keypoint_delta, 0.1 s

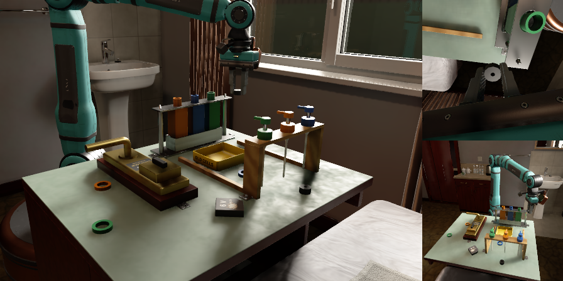R 87 224 1133, 0 100 0, -88 0 47, 25. Camera 386, 0 33 95, 100 -1 0

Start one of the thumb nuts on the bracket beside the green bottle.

R467491517478501513520500488
